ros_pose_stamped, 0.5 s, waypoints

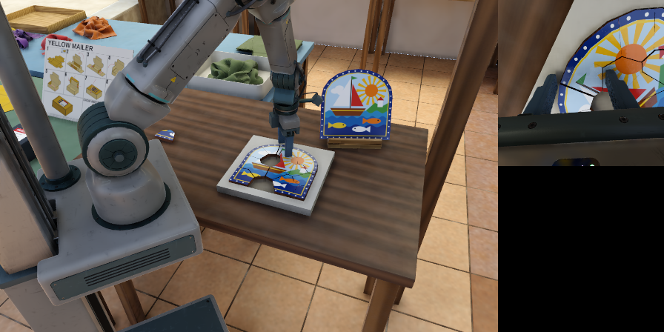R 514 154 41, 0 0 -100, -21 -98 0, 61. Base. Camera 65 -648 690, 30 73 -62, 91 -41 -3
pose: {position: {x: 0.5144, y: 0.1542, z: 0.0411}, orientation: {x: -0.995, y: 0.104, z: -0.001, w: 0.002}}
gripper: {position: 0.0608}
base: {forward: 0.0000, left: 0.0000, turn_left: 0.000}

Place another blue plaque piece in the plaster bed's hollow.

pose: {position: {x: 0.4540, y: 0.2090, z: 0.0711}, orientation: {x: -0.999, y: -0.037, z: -0.001, w: 0.002}}
gripper: {position: 0.0822}
base: {forward: 0.0001, left: 0.0000, turn_left: 0.000}
